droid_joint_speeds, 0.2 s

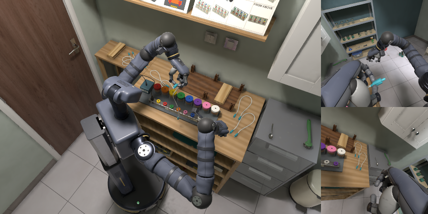R joints 102 74 -56 120 90 -102 44, 422 -324 1227, 0 0 -100, 100 1 0, 11, tips 17 29 106, 18 65 108, 7 44 75, -10 40 66, -21 39 60. L joints 118 10 -50 79 117 -91 40, 331 -86 1418, -37 -21 -90, -50 87 0, 2, tips 18 -34 106, 18 -57 108, 6 -45 62, -10 -43 56, -22 -42 51. Torso joints 696. Base. Camera -63 -646 2204, 27 51 -81, 86 -50 -3

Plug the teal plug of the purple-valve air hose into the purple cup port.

[0.00, 0.00, 0.00, 0.00, 0.00, 0.00, 0.00, 0.89, 0.000, 0.000, 0.000, 0.000, 0.000, 0.000, 0.000, 0.000, 0.000, 0.000, 0.000, 0.000, 0.000, 0.000, 0.000, 0.00, 0.00, 0.00, 0.00, 0.00, 0.00, 0.00, 1.00, 0.000, 0.000, 0.000, 0.000, 0.000, 0.000, 0.000, 0.000, 0.000, 0.000, 0.000, 0.000, 0.000, 0.000, 0.000, 0.000, 0.000, 0.000, 0.00]
